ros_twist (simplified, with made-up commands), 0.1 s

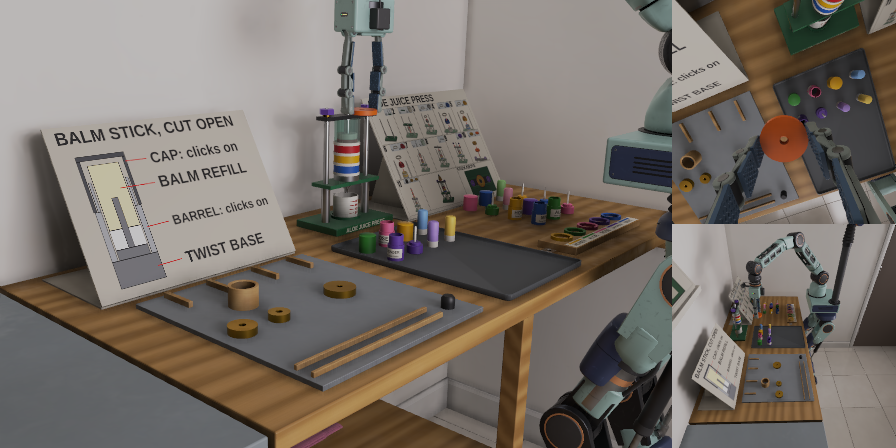R 483 358 297, 0 1 -100, -12 -99 -1, 55. Base. Camera -426 1430 441, 65 -72 -26, -74 -67 1

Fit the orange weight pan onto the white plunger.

twist: {linear: {x: 0.161, y: -0.136, z: 0.099}, angular: {x: -0.01, y: -0.02, z: 0.32}}
gripper: {position: 0.047}
cmd_vel: {linear: {x: 0.000, y: 0.000}, angular: {z: 0.00}}
